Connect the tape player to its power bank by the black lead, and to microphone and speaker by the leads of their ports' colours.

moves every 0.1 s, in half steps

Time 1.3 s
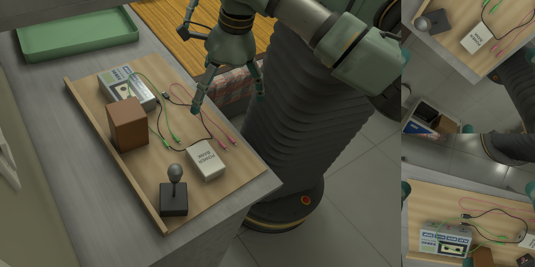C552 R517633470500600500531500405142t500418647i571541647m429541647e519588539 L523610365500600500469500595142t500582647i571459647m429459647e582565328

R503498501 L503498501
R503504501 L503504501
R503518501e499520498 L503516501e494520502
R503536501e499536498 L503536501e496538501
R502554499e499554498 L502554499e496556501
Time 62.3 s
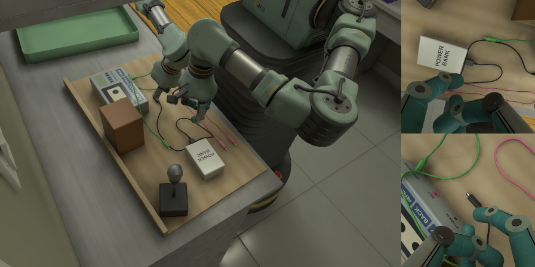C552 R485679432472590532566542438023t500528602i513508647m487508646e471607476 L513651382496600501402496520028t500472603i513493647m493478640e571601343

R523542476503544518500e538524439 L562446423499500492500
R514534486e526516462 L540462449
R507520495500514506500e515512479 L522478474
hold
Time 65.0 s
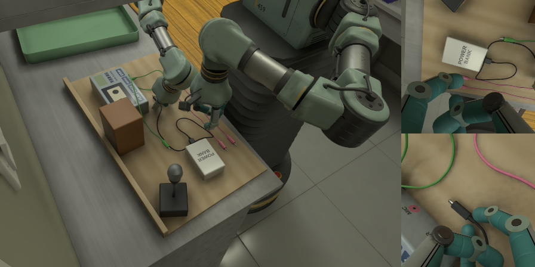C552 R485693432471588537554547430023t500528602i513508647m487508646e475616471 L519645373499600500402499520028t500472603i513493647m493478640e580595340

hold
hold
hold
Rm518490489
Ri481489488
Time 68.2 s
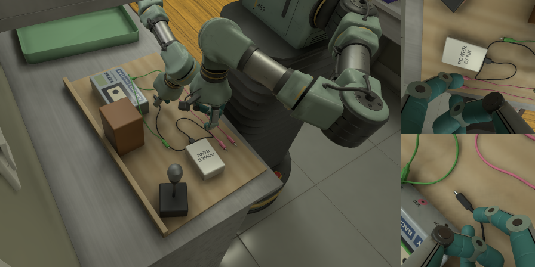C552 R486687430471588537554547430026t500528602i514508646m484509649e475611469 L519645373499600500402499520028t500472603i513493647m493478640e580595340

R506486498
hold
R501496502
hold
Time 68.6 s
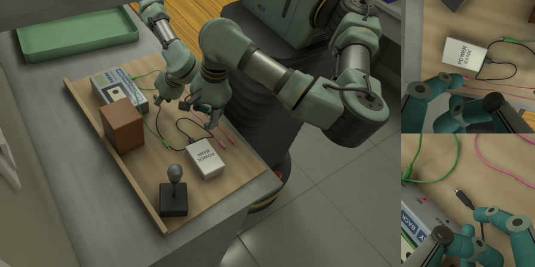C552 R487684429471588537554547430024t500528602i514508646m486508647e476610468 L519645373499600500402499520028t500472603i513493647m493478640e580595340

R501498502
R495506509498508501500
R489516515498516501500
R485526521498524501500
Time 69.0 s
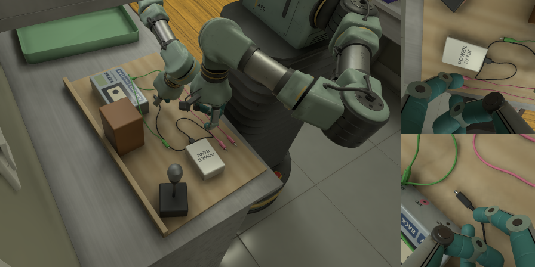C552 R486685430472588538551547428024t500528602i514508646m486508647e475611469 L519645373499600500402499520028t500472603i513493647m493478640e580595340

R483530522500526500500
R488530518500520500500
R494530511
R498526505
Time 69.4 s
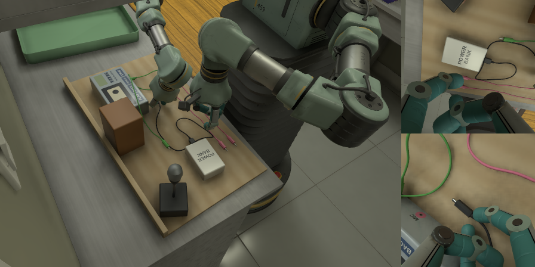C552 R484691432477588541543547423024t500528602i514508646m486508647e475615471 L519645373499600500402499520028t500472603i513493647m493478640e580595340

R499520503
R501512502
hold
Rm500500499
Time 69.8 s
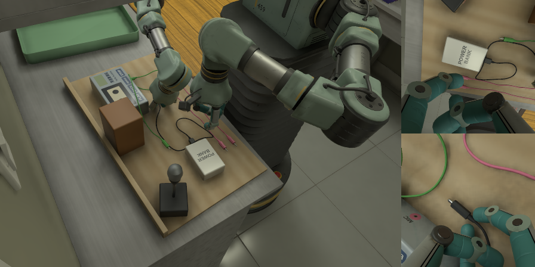C552 R484693432477588541542547423023t500528602i514508646m487507647e475617471 L519645373499600500402499520028t500472603i513493647m493478640e580595340

Rm500501499
Ri499500501m500502499
Rm501503500
Rm510496498
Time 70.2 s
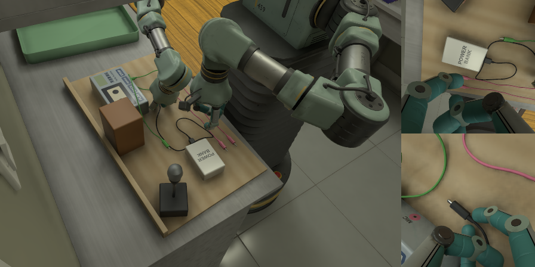C552 R484693432477588541543547423023t500528602i512507646m487508646e475617471 L519645373499600500402499520028t500472603i513493647m493478640e580595340

Ri491495498m518489488
Ri481489487m518488487
Rm515490488
Rm518492485
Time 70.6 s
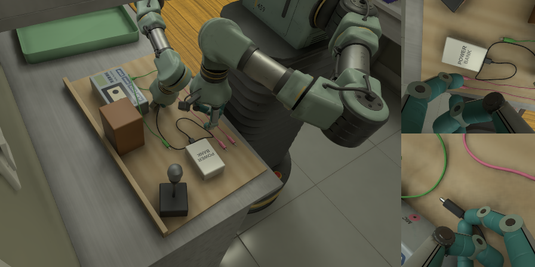C552 R484693432477588541543547423012t500528602i508499642m495498641e475617471 L519645373499600500402499520028t500472603i513493647m493478640e580595340

Ri486498492m519495486
Ri486500493
Rm518497487
hold
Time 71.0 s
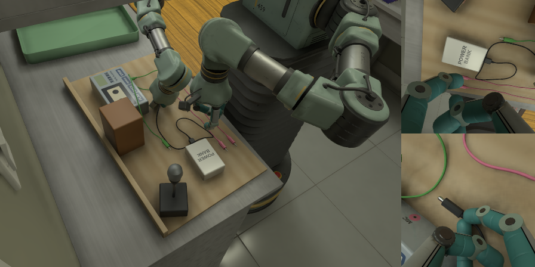C552 R484693432477588541543547423012t500528602i508498642m495497640e475617471 L519645373499600500402499520028t500472603i513493647m493478640e580595340

Ri486501494
hold
hold
R502476506499494498500 L478502520499510498500
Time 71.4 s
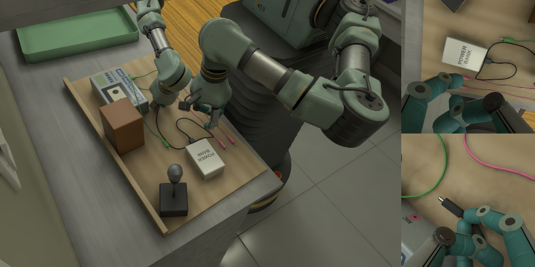C552 R484693432477588541543547423012t500528602i509498642m495497640e475617471 L519645373499600500402499520028t500472603i513493647m493478640e580595340

R504456509498486494500 L451508539499520498500
R504450511495466487500 L421514560500534500500
R504460516493448481500 L402518574500542500500
R504474516491432478500 L391520583500546500500
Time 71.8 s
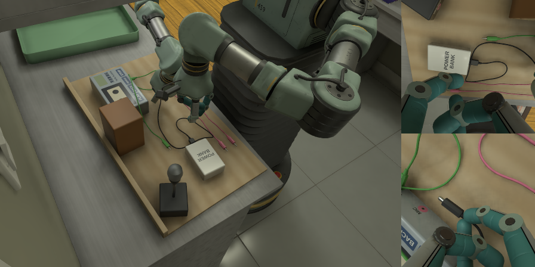C552 R485687433476591534559541431012t500528602i509498642m495497640e472613474 L507648382500600501407500537028t500472603i513493647m493478640e569595344

R506482515491424478500 L388522586498548501500
R506486515490420480500 L386522587499548503500
R509490516491420484500 L386522587499548503500
R507492519490420487500 L386522587501548502500e392510597
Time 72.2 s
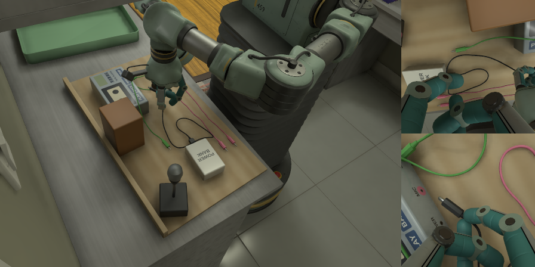C552 R485685435475595519587531461012t500528602i509498642m495497640e468609482 L489652395500600500420500559028t500472603i513493647m493478640e551595356

R507496517492420490500 L386522587500548500500e393512610
R507498517493420492500 L386522587500548500500
R506502515492418497500 L385524585499550503500
R503504514493418499500 L387526584499550503500
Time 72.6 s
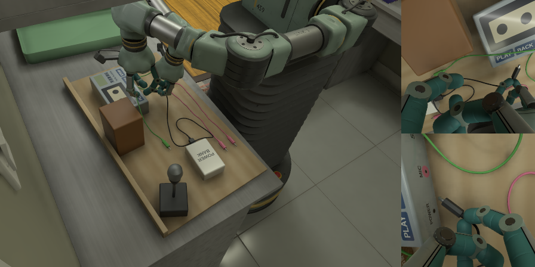C552 R486685437474596505596527495012t500528602i509498642m495497640e465607490 L473655406501600500435501576028t500472603i513493647m493478640e535596374

R503508512492418501500 L392536580499552503500
R503510507493418505500 L411560568501554502500
R500516506492422507500 L434586550501552502500
R497524503493432509500 L461598531501538502500
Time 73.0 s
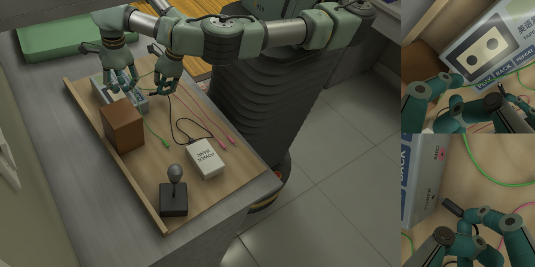C552 R485688438473596487587530540012t500528602i509498642m495497640e463606497 L456666419501600500462500593028t500472603i513493647m493478640e524600394

R494534500495446509500 L482594514
R496528500496466506500 L495566504
R499518498
L504512500
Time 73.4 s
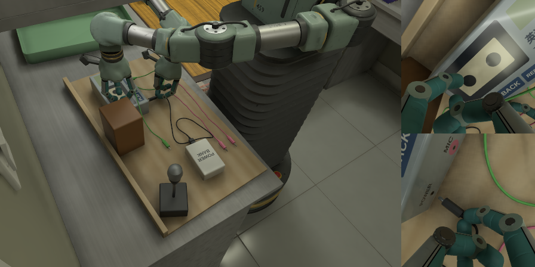C552 R484692438474594480577533555012t500528602i509498642m495497640e462608501 L454676420501600500468500595028t500472603i513493647m493478640e522608401

R502500499
hold
hold
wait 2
R503496497 L507496497
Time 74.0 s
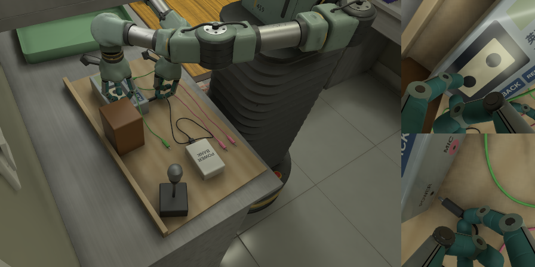C552 R484692438474594480576533555012t500528602i509498642m495497640e462608501 L454677420500600500468500595028t500472603i513493647m493478640e522608400

hold
hold
hold
hold
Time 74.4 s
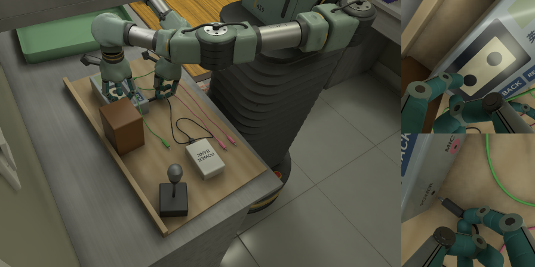C552 R484692437473594480577533555012t500528602i509498642m495497640e462608501 L455676419500600500468500595028t500472603i513493647m493478640e522608400

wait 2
R502498499499500503500 L506506498
R501498497498498505500 L507516497
L507524497
L508526499
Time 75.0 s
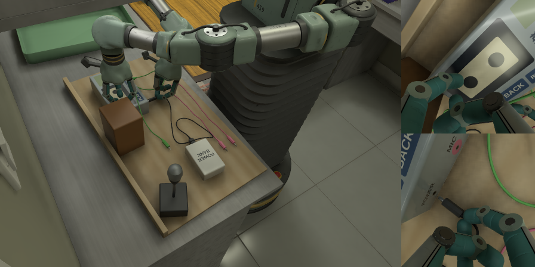C552 R484692437472594479576535555012t500528602i509498642m495497640e462609500 L455678419500600500468500595028t500472603i513493647m493478640e523610400

L508518499
Li501499500
Li502498501
Li502496503
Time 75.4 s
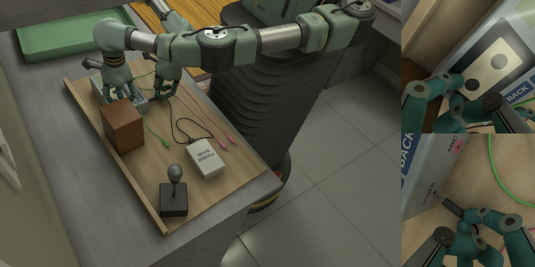C552 R484692437472593479575536555012t500528602i509498642m495497640e462609500 L455680419499600499468500595027t500472603i513494645m493478640e523610399

Li502495504
Li502494505
R500496500 Li502493504
R497496497 Lt500500499i503492505
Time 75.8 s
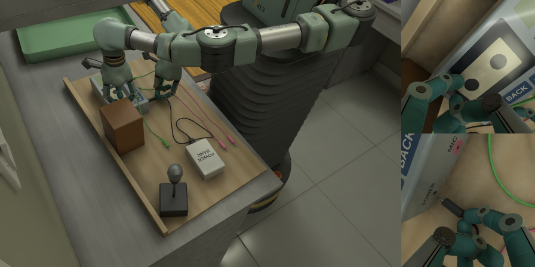C552 R484692437472593479575535555012t500528602i509498642m495497640e462609500 L455679419499600499468500595027t500472603i512493647m493478640e523610399

R491496495502502499500 Li505492504
R491496493 Li506491504
R491496493 Li507491503
R493496492 Li508491503
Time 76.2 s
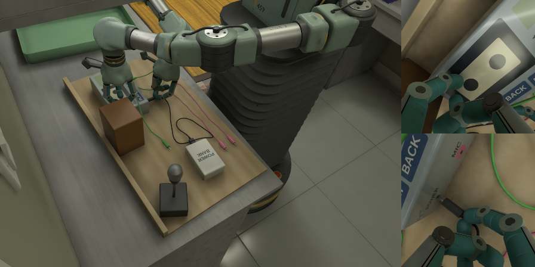C552 R483692436472594480576535555012t500528602i509498642m495497640e462608500 L455679419499600500468500595028t500472602i513492647m493478640e523610399

R493498492 Li509491503
hold
Li509492504
Li508493505
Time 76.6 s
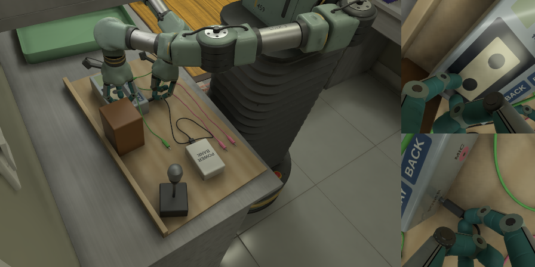C552 R482692436472594480576535555012t500528602i509499643m495498640e462608500 L455679419499600500468500595029t500472602i514491646m493478640e523610399

Li506495505
Li503496504
Li502497504
R499498496 Li502497504
R495496493 L509514501
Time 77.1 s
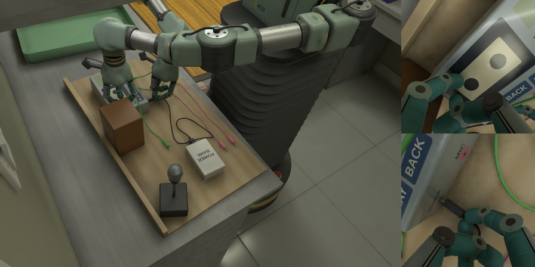C552 R482692436472594480576534555012t500528602i509499643m495499641e462608500 L455679419499600499468500595027t500472602i513493647m493478640e523610399

R492496490 L512516504i503495504
R486494486 L513518506i505494503
R483494485498500501500 L513518506i505493502
R481492484 L515518505i505493501
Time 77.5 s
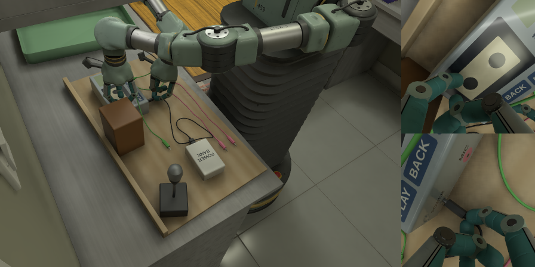C552 R481692435472594480576534555012t500528602i509502644m496502641e463608500 L455679419498600499468500595029t500472602i514492647m493478640e523610399

R478492483e499488498 L515518505i503493501
R478492483t500500499e500488496 L515516505i501494501
R477492481m517489485e500490496 L514516503i497496501
R477492479 L514516503i492498501
